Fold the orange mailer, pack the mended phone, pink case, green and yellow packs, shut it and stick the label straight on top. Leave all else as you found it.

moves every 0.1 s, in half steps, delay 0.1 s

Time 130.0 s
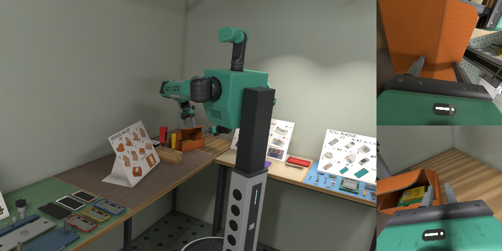C515 R549660841440546565576508564030e659582826 L514652814527591470561459432076e474571746

R500466584463492479500
R481476570465492480508
R459488561467494481500
R442500550467496481508e417460543
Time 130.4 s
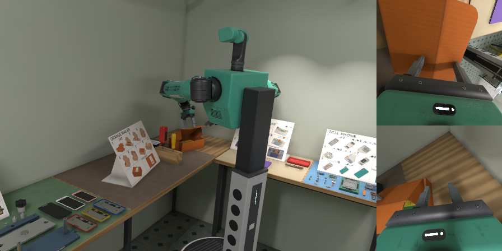C515 R549655858445568549574513566047e660572828 L514652814527591470561460432076e474571746

R428510543467496481500e388462546
R416516540469494481500e375480540
R404520538467494479509e367518528
R396524535464494477500e357544515
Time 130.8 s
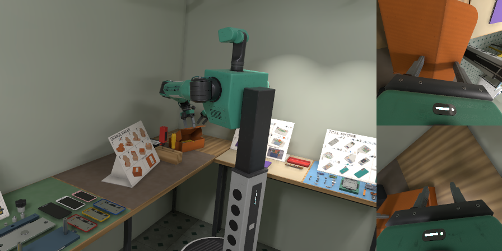C515 R531658871456586525574519564064e631566838 L514652814527591470561459432076e474571746

R400526526463494479508e348550503
R406526515464494482500e345548489
R420528501467494481508
R437532475467494481500
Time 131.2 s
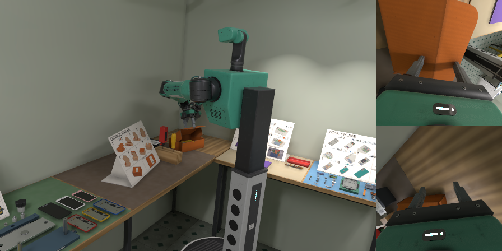C515 R512663878467595501575525562072e607574839 L514652814527591470561459432076e474571746

R453538445465494480509 L500498496501500503503
R474546413464494477500 L500502496506502507500
R490548393464494477507 L500506496513502511500
R499550386466494478500 L500510494522500519500e482472495
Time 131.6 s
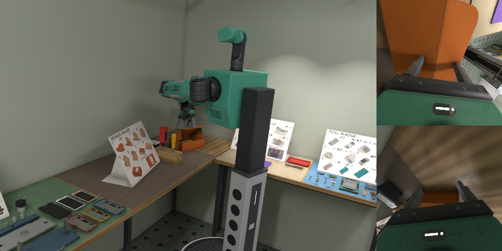C515 R500673865485594470576530557096e577587828 L514653814524593472562463431080e473570745

R506546395472494483500 L500516494529500524495e481464495
R513532434486498492500 L497520497532500528500
R515520467 L496522499533500530489
R511508489 L495520502535500533500
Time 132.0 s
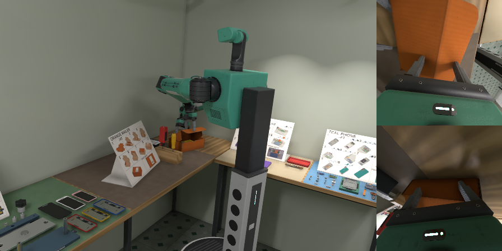C515 R501682847494589454578533554096e575593825 L514657814506600494566492426069e469561744

R505502493e490506494 L492520505536500535490e512478509
Re483500493 L489520506538500536500e510504506
R500498494499500497500 L489520506539500537488e506532502
L488518508541500537500e504552500
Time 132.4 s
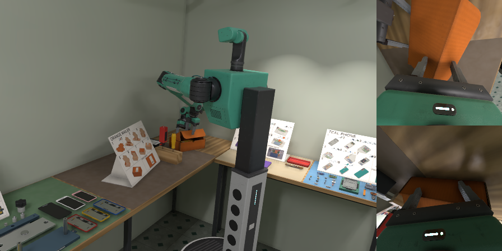C515 R502683847494589454578533554096e575593825 L513660815484597517564524427060e471558745

L491516507539500532491e498562493
L498516499521498519500e497558490
L504520491503498503497e498544493
L506520490487500489500e493528491
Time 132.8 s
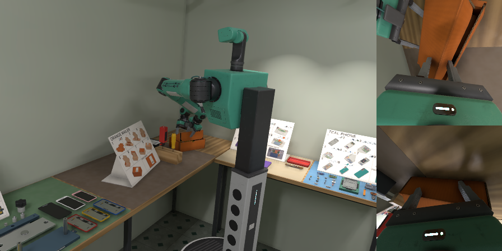C515 R502683846495589454578532554096e574593824 L513664816465585540556553436041e471569744

L513522484478500479520
L520528476478498479500
L525532469479498481524
R503496497 L525530469478500481500
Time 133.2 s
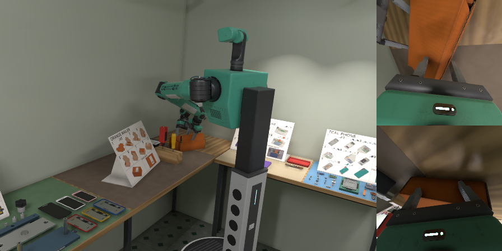C515 R502684846495589454578532554096e574593824 L516670812476593527562536430069e469575742

L523528475478500479500
L516526481481500482500
L510520487486500486500
hold
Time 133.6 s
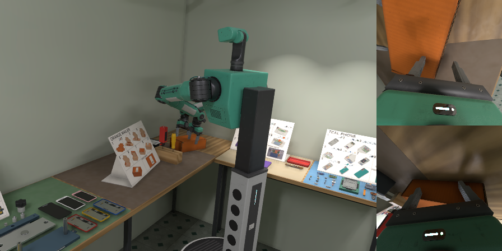C515 R502683846495589454578532554096e574593824 L520676808489599512565516426070e469581740

L502502494
hold
hold
L500500496498500499500
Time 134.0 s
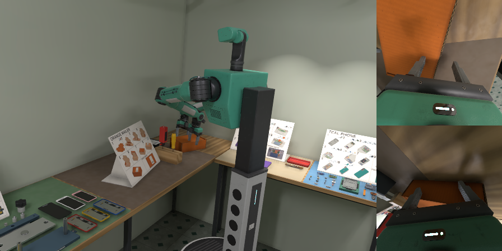C515 R502683846495589454578532554096e574593824 L520677807490599511566514426070e469581740

hold
R502496494
R505494493
hold
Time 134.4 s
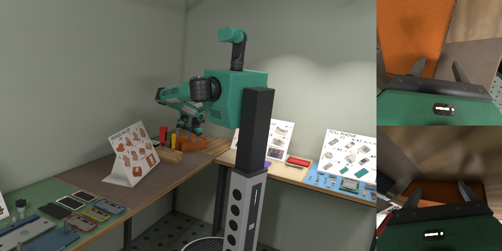C515 R502683846495589454578532554096e574593824 L520677807491599510566514426070e469581740

hold
hold
R498452499500500500481 L498462495e492474503
R496410500502498501468 L493422491498500499497e477448499
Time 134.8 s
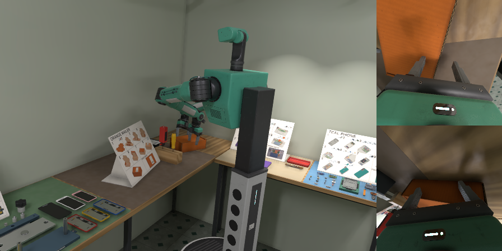C515 R502682846495588454578532554096e577590826 L520676807491599510566514426070e468579740

R495408492509490505500 L478398479496502499500e456438485
R491436473515480510485 L464394465493504495497e441438469
R482464457527466519500 L451392455492506493500e435438458
R475488443536454525496 L446392451492506493500e435436451
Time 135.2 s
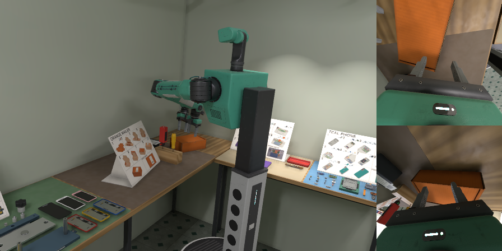C515 R500666843495592462569531565060e585579833 L515654802493600507564510424064e456564735

R473498438539450526500 L443398448491506495500
R474500439539450528497 L442404445491506495496
R474496439539450528500 L439414442491506495500
R473498436539450528496e493480502 L433424435493504495500e443458426
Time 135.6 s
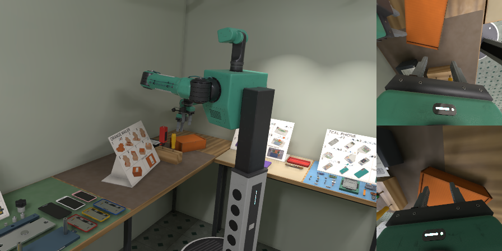C515 R494666830485598487533518593053e588575835 L502633791498600502561503421060e442552721

R471496435539450528500 L426438426e443460414
R470496433539450526496 L419448421e443470403
R470496435541450527500 L414458417e448478396
R470496435540448529496 L411464414e452484387
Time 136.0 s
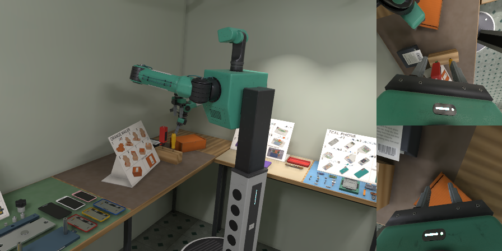C515 R487665817467594507494491599045e585571835 L485620776500600500560500420060e429545700

R470496433539448528500 L412468412e459490383
R471494431539450528496 L412468412e467490380
R471492431540450529500 L414468413e476492379
R471492431540450529497 L420470419e485496389
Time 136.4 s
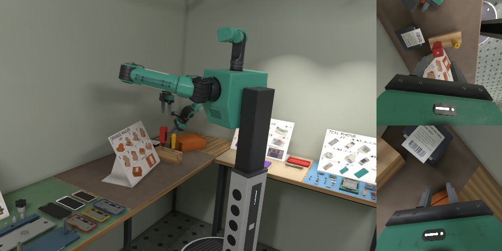C515 R480664802444581516462458583037e582576833 L466613757500600500560500420060e422542673

R471492431540450529500 L451480449e494498433
R471492431540448529496 L485492483e499500485
R473492432540448529500 Le500500504
R478492436535454526500
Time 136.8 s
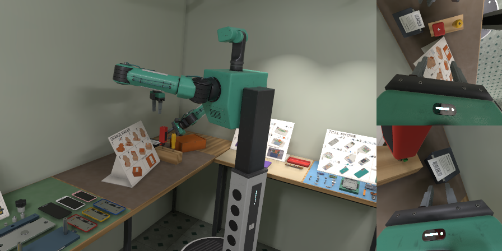C515 R473663786423563512448428546030e578584830 L456610748500600500560500420060e421542664

R488494454521470517500
hold
hold
hold
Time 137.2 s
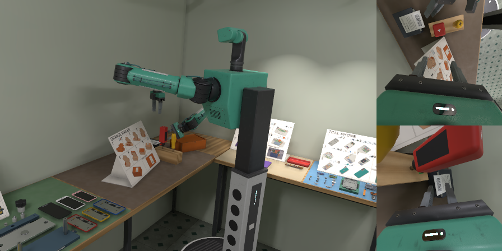C515 R470662779416554505449418526030e577587828 L456610748500600500560500420060e421542664

hold
hold
R503498503
R503500503 L504498500
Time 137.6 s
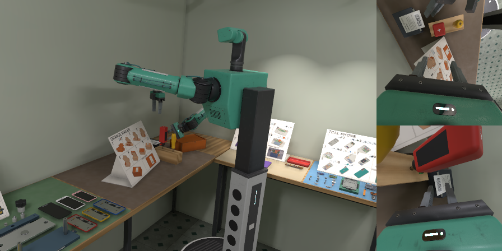C515 R470662779416554505449418527030e578587828 L456610748500600500560500420060e421542664

R503500503
hold
L504498501
hold
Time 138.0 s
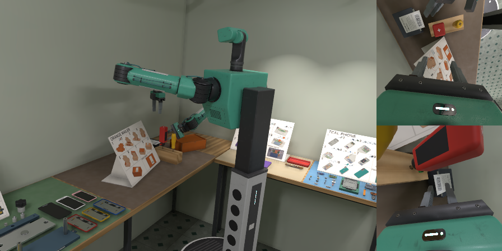C515 R470663780416554505449418527030e578587829 L457610748500600500560500420060e421542664

R502502501501500503500
R491518507502498505500
R480536514503498508500
R475542514505498508500
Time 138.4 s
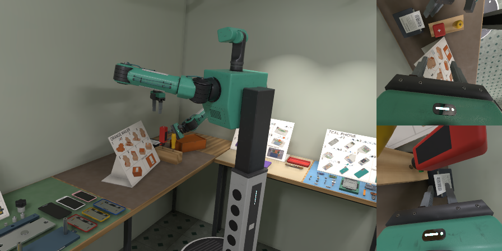C515 R468666781415552505451417525030e579592827 L457610748500600500560500420060e421542664

R477538515503500508500 L503498499
R475528514503500508500
R473518513503500508500
R473510515504500506500
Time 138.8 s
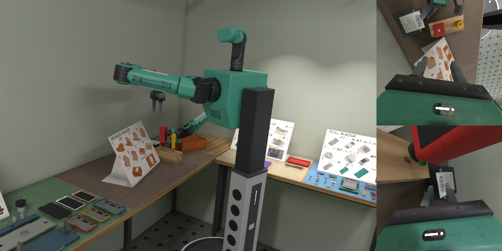C515 R463673784412548506455414523030e579599823 L457610749500600500560500420060e421542664

R473502513502500505482
R484494507
R497490503501500503480
R496486505
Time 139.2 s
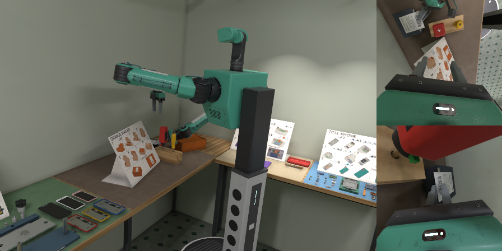C515 R458675786411545507458412521013e577603821 L457610748500600500560500420060e421542664

R497496503
hold
R499498502499500497500
R500488500498500495500
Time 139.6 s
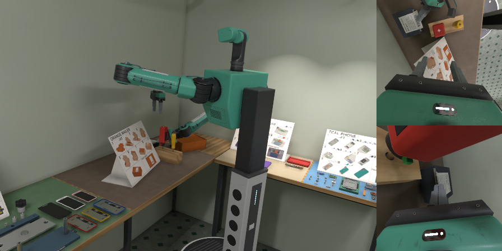C515 R458672787410543507459411521000e577602821 L457610749500600499560500420060e421542664

R500476500497500492500e479458511
R497462501497500492500e475442516
R497454501497500492500
R500448500495500492500
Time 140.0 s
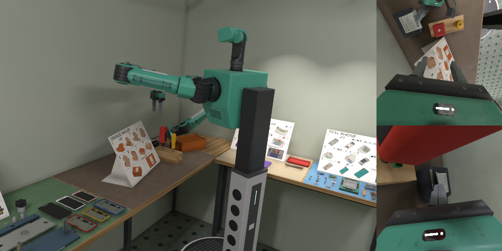C515 R457667787413548506454414523000e573591825 L457610748500600500560500420060e421542664

R503440499495500492500
R510438497497500492500
R520440499
R549456523499508497500e533458526
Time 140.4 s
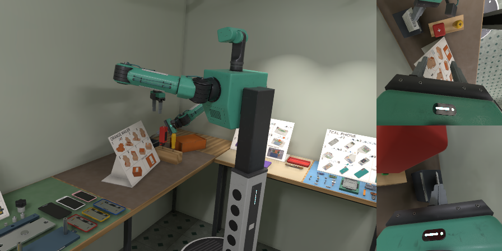C515 R457654787415553505450418526000e572577829 L457610748500600500560500420060e421542664

R579476550500516500500e566476534
R594488562500518500500
R596494563500518500500
R595500565500520500500e590506522
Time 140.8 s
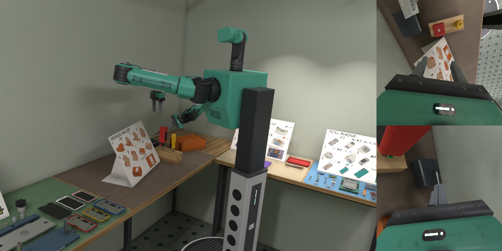C515 R472649796417554513452418531000e584574834 L457610748500600500560500420060e421542664

R594506562500520500500e590504518
R592510561500520500500e589504513
R594512562502520501500e591508508
R596510563502520501500e593504504
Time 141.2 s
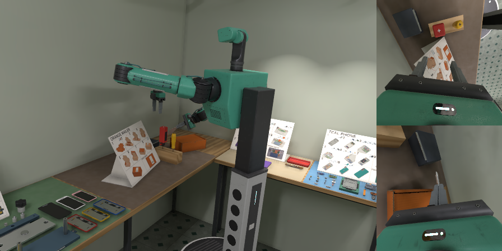C515 R493650809420554525457418538000e605574838 L457610749500600500560500420060e421542664

R596510563500520500500e591500499
R596510563500520500500e590498494
R587508557500518500500e581498491
R555506534500512500500e550498494
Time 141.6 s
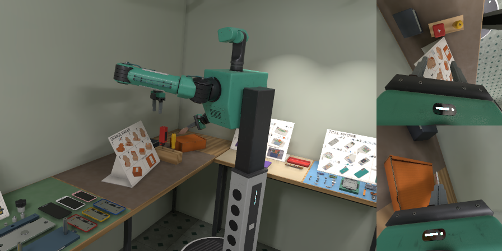C515 R516653825425554538464418544000e631574837 L457610749500600500560500420060e421542664

Re511500498 L501498498
R500498500
hold
R499498497
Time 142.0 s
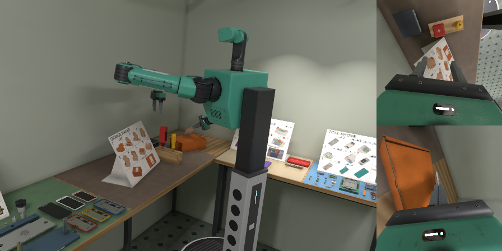C515 R521654828426554541465418546000e633574837 L457610749500600499560500420060e421542664

R497498492
R495498490
R497504490
R500512494
